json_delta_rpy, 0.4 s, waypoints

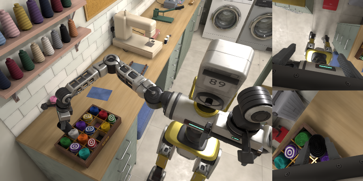R 294 -635 145, 23 -18 -96, -56 -83 2, 37. L 267 83 482, 0 0 -100, 0 -100 0, 110. Base. Camera 619 -16 993, -62 -33 -71, -48 88 1

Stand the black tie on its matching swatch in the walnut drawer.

{"right": {"position": {"x": -20.5, "y": 43.9, "z": 8.5}, "rotation": {"roll": 2.4, "pitch": -2.0, "yaw": 16.9}}, "left": {"position": {"x": 0.2, "y": 0.2, "z": 0.0}}}
